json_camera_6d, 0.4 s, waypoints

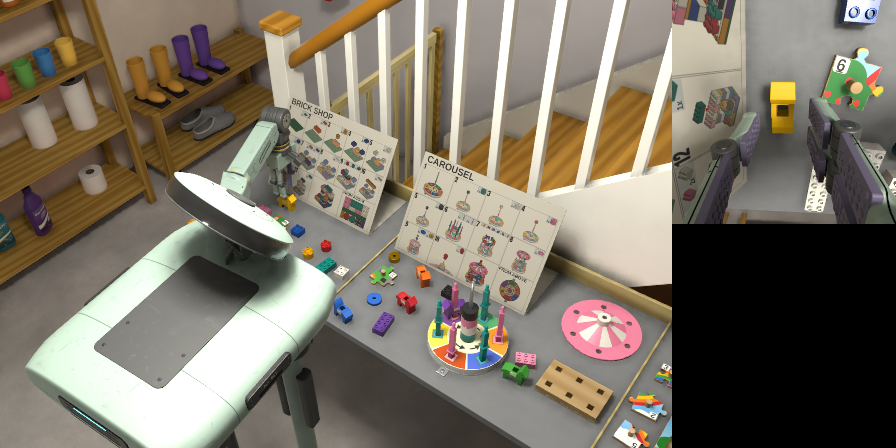R -155 -116 2160, 7 74 67, -59 57 -57, 41. Base. Camera 1448, -6 -74 -67
{"arm": {"position": [-0.155, -0.116, 2.160], "rotation": [0.806, 0.357, -0.473, -0.589, 0.572, -0.572], "gripper": 0.041}, "base": [0.000, 0.000, 0.000]}

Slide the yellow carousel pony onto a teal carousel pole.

{"arm": {"position": [-0.156, -0.114, 2.165], "rotation": [0.806, 0.361, -0.468, -0.588, 0.574, -0.570], "gripper": 0.041}, "base": [0.000, 0.000, 0.000]}
